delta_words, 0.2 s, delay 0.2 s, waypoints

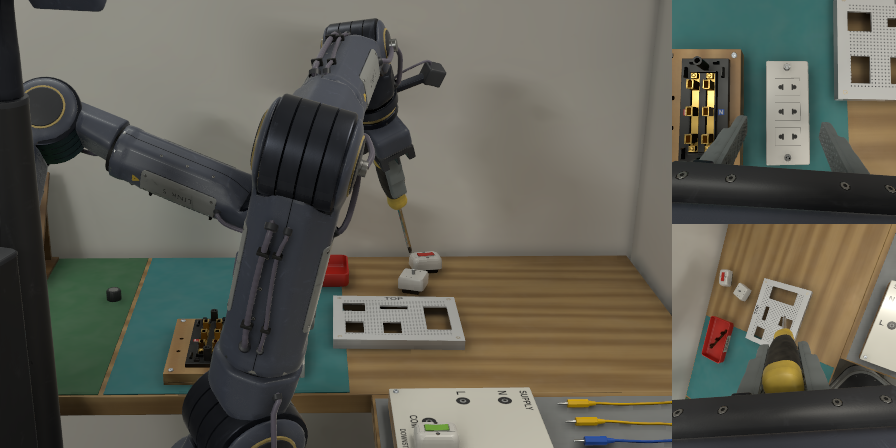R 76 435 1328, 22 87 44, 41 33 -85, 29. L -78 654 1356, 2 89 45, 100 1 -6, 76. Base. Camera 726, 0 35 94, 100 0 0

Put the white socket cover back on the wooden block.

R right 0 tipaway 0 close 29 L right 6 down 1 near 2 tipaway 1 ccw 5 B500500500
